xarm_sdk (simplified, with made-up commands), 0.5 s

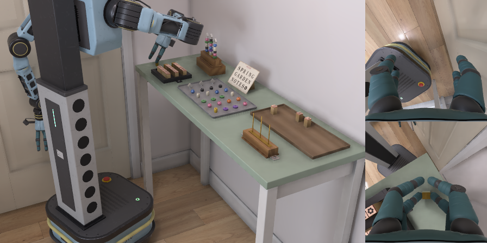R 420 26 860, -30 37 -88, 78 63 0, 5, tips 19 -11 130, 19 10 130, -19 15 131, -19 -15 131. L -46 348 465, 0 0 -100, 70 71 0, 112, tips 19 66 131, 19 -66 131, -19 -66 131, -19 66 131. Base. Camera -991 -1531 1626, 63 62 -47, 69 -72 -1
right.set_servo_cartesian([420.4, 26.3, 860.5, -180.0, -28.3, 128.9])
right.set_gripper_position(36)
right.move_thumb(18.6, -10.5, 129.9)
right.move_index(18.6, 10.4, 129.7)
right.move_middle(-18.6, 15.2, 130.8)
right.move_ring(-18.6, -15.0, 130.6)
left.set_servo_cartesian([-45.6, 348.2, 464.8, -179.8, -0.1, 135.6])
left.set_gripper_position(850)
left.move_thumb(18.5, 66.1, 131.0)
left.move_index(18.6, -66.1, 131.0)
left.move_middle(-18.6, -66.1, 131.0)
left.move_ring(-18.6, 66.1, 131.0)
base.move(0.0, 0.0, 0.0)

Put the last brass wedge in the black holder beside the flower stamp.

right.set_servo_cartesian([420.2, 26.4, 873.1, -180.0, -28.3, 128.9])
right.set_gripper_position(44)
right.move_thumb(18.6, -12.2, 129.8)
right.move_index(18.6, 11.0, 129.0)
right.move_middle(-18.6, 11.6, 129.4)
right.move_ring(-18.6, -12.4, 129.1)
left.set_servo_cartesian([-45.7, 348.3, 464.7, -179.8, -0.1, 135.6])
